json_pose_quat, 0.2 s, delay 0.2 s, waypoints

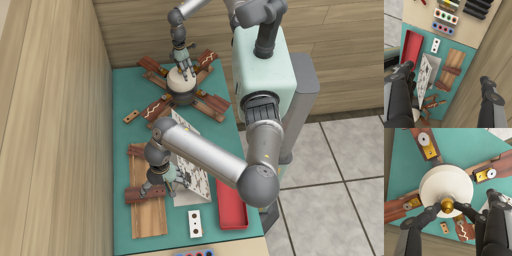R 342 -414 236, -3 3 -100, -55 83 4, 21, tips 0 -21 144, 23 81 144, 0 17 146, -23 79 145. L 407 380 500, 0 0 -100, 94 35 0, 126, tips 0 76 145, 23 -74 147, 0 -74 147, -23 -74 147. Base. Camera 323 859 1565, -2 -56 -83, -100 3 0
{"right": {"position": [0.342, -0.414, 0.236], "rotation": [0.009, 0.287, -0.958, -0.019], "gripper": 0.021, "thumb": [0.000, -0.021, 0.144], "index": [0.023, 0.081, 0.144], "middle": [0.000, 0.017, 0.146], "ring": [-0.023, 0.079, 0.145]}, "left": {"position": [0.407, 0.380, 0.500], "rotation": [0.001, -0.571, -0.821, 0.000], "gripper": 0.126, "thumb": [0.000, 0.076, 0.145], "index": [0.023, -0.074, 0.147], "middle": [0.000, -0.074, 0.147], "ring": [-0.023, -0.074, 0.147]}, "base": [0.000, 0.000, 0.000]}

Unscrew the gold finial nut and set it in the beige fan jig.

{"right": {"position": [0.344, -0.413, 0.237], "rotation": [0.014, 0.514, -0.858, -0.017], "gripper": 0.006, "thumb": [0.000, -0.007, 0.138], "middle": [0.000, -0.004, 0.136], "ring": [-0.023, 0.078, 0.145]}, "left": {"position": [0.407, 0.380, 0.499], "rotation": [0.001, -0.573, -0.819, 0.000]}}
